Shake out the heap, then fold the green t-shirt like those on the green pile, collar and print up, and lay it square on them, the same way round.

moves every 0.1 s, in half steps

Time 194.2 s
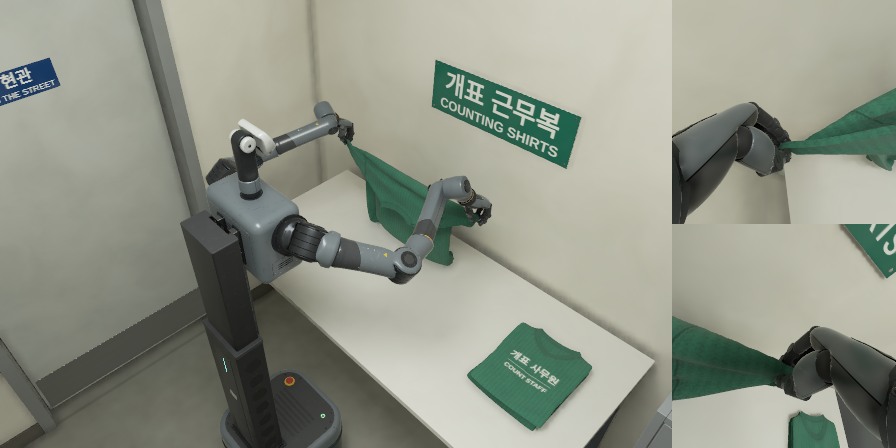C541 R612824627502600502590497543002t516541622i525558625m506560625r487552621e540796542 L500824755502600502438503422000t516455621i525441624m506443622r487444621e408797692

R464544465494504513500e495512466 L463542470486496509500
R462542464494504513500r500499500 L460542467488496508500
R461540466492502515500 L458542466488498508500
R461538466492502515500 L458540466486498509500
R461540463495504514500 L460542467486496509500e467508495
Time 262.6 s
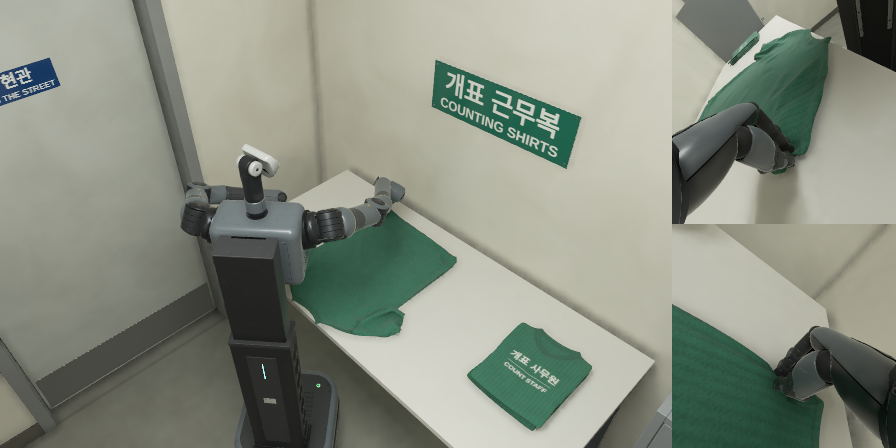C541 R535910740500600500448500586000t517536624i524552625m506552626r487548621e524828644 L440912692500600500425500566000t516464625i524449625m506449625r487452621e358822670

Lt504466486i499517492m500507495
Lt505462483i498520491m500509495
Rm500488494
Ri498480491
hold
L498504501
R502504499 L498500501
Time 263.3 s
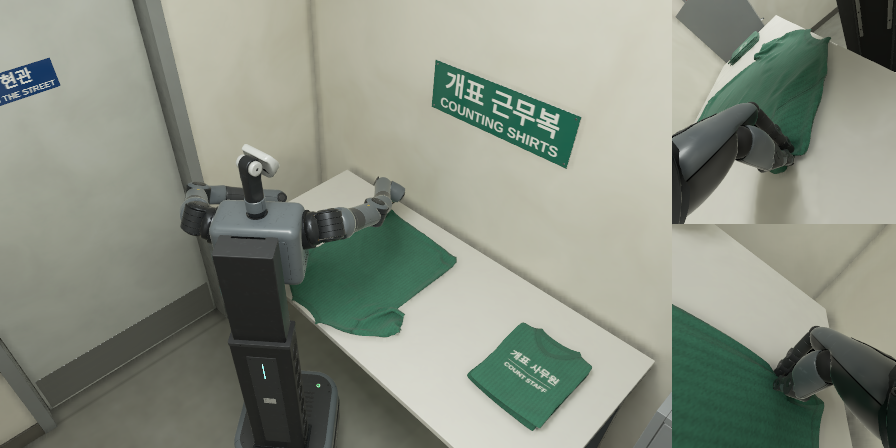C541 R535910740500600500448500586000t517536624i524552625m506552626r487548621e524828644 L440912692500600500425500566000t516462625i524448625m506449624r487452621e358822670

R502500499 L500496500
R502494499 L503490500
R503490497502500499500 L503484497
R502484496 L505480496
R503482497m500488494 L503478495
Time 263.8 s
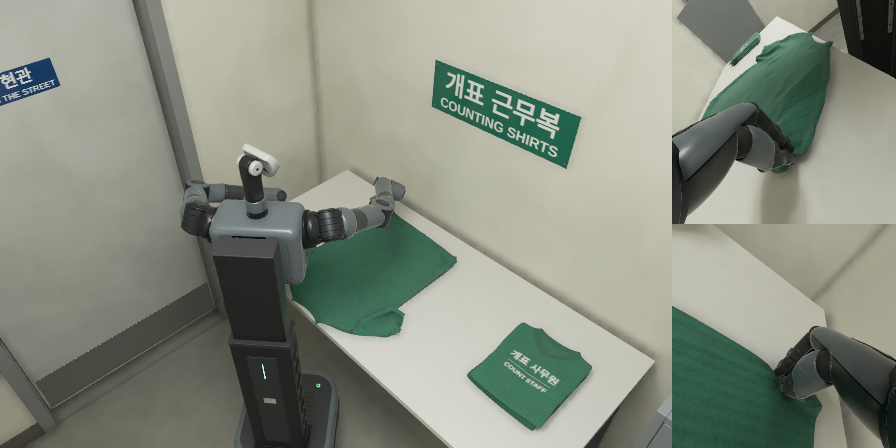C541 R535908740500600500448500585000t517536624i524552625m506552626r487547621e528828641 L441908692500600500425500566000t516462625i524448625m506449624r487452621e357821670

R502484499 L502480496
R502486499 L502484499
R500490497i498479491 L502488499
R502494499 L503490497
hold
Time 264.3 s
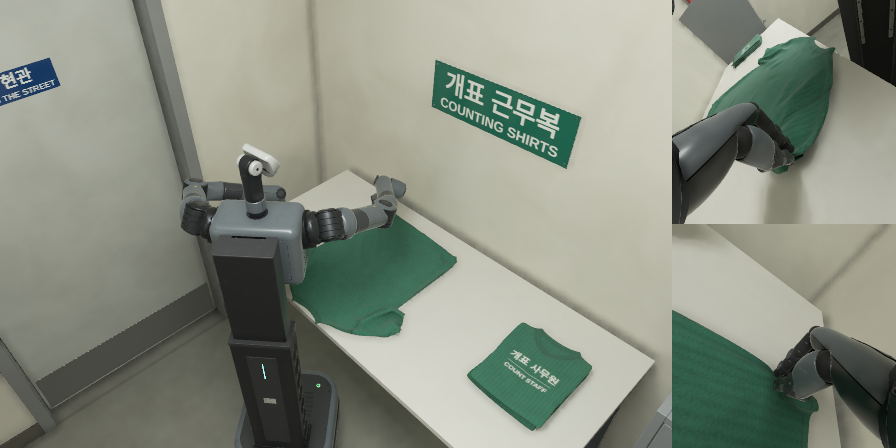C541 R536905739500600500448500586000t517535624i524551625m506551626r487547621e531827639 L441904691500600500425500566000t516462625i524448625m506449624r487452621e355819671

R500498500t504533485m500488494
hold
hold
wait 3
R502494499 L500488497500498500500
R502490496 L503474495
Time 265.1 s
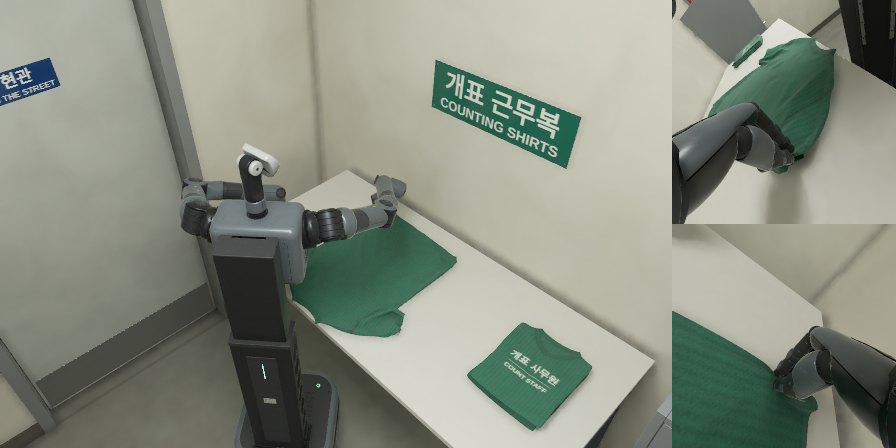C541 R536904739500600500448500586000t517535624i524551625m506551626r487547621e532827638 L441903691500600500424500565000t516462625i524448625m506449624r487452621e355818671

R505484493 L508458491e491472505
R508480491 L514448485
R509478489498500501500 L521440479
R512478487 L526438472
R514478485 L529440466
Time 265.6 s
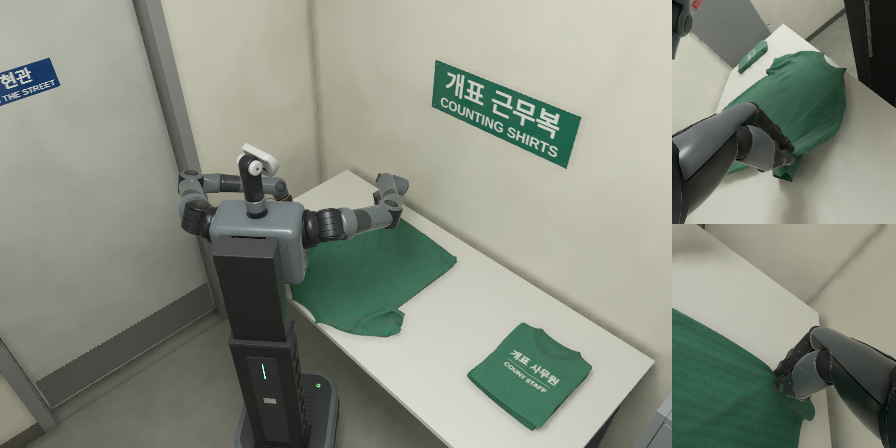C541 R538899736500600500448500586000t517535624i524551625m506551626r487547621e536824635 L446888685500600500424500565000t516462625i524448625m506449624r487452621e353811672

R517480483 L534444463e504470507
R517484483 L537448460e511470509
R515486481 L538454456e512474508
R517488480504500502500 L541462453500500500500
R518490479507500505500 L544468450501500502500
